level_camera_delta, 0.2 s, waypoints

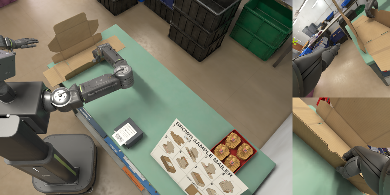R -267 1251 960, 2 100 -3, -64 3 76, 0, tips 13 34 102, 18 43 104, 4 44 104, -9 42 101, -23 43 92. L -677 1155 935, 4 100 5, -57 6 -82, 25, tips 47 -87 62, 23 -121 81, 3 -129 86, -15 -122 82, -34 -103 72. Base. Camera 2084, 4 88 48, 100 -4 0

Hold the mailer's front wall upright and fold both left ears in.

R500514499497493498500t505533478i498481489m500489493r500494496l500500500 L500500501500500500499t500500500i500500500m501500500r500500500 B500500500
